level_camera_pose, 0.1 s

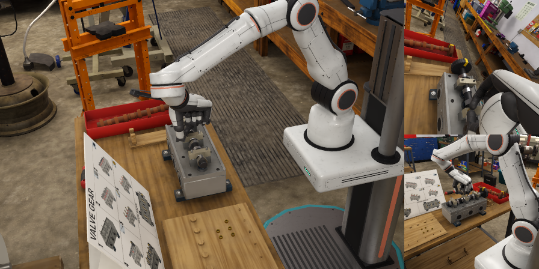R -91 807 1187, -1 100 1, 39 0 92, 0, tips 24 54 155, 26 78 157, 9 64 89, -15 61 80, -31 59 73. Base. Camera 958, -3 56 83, 100 5 0
R477702547499600501539500592000t500500500i500500500m500500500r500500500l500500500 B500500500

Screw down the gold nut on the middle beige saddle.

R477702546500600500569500573000t503515491i503485491l501500501
